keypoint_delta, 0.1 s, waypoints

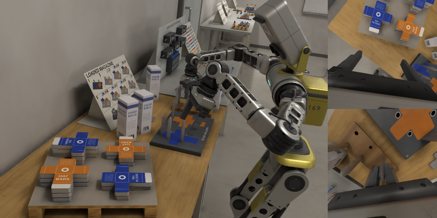R 193 676 1731, 0 100 0, -73 0 -69, 15. L 126 506 1035, -37 93 -6, -17 0 99, 110. Base. Camera 771, 4 40 91, 100 -9 0

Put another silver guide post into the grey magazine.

R500460490489500490511500510 L500501500 B500500500
